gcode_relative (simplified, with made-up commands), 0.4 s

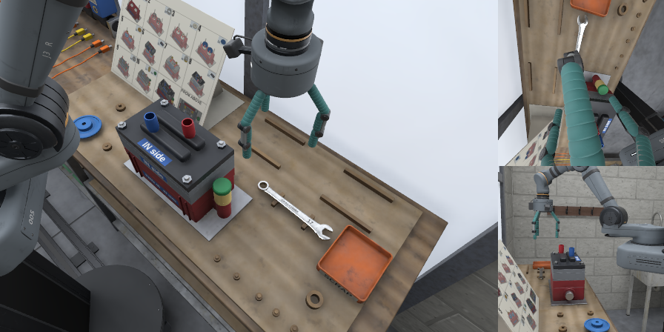R 591 44 1094, 0 0 -100, 0 -100 0, 128. Base. Camera 439 -342 1560, 15 57 -81, 97 -23 2

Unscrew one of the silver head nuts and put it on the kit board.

M100 (base) 41.9 -58.7 13.9
